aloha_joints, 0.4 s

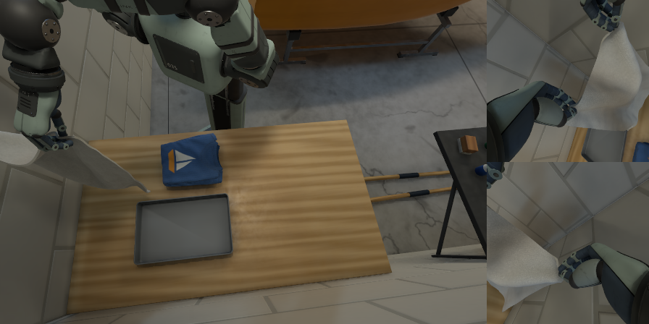R joints 164 19 24 85 28 -44 -33, 549 -197 563, 0 0 -100, 95 30 0, 0, tips 13 38 102, 18 43 104, 3 47 105, -10 42 102. L joints 155 -3 65 77 72 -34 -10, 480 -25 561, 0 -1 -100, -100 -2 0, 0, tips 13 -38 102, 18 -49 104, 3 -50 104, -11 -47 102. Torso joints 843. Base. Camera 520 371 982, -33 -13 -94, -44 90 3
[2.713, -0.048, 1.139, 1.340, 1.251, -0.585, -0.178, 0.00, 0.013, -0.038, 0.102, 0.018, -0.049, 0.104, 0.003, -0.050, 0.104, -0.011, -0.047, 0.102, 2.866, 0.327, 0.414, 1.484, 0.485, -0.761, -0.579, 0.00, 0.013, 0.038, 0.102, 0.018, 0.043, 0.104, 0.003, 0.047, 0.105, -0.010, 0.042, 0.102, 0.843, 0.000, 0.000, 0.000]

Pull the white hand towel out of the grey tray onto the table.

[2.713, -0.046, 1.139, 1.340, 1.251, -0.586, -0.180, 0.00, 0.014, -0.046, 0.099, 0.017, -0.041, 0.101, 0.003, -0.048, 0.104, -0.011, -0.047, 0.102, 2.867, 0.327, 0.414, 1.484, 0.484, -0.762, -0.579, 0.00, 0.014, 0.047, 0.098, 0.017, 0.038, 0.102, 0.004, 0.043, 0.103, -0.010, 0.042, 0.102, 0.842, 0.000, 0.000, 0.000]
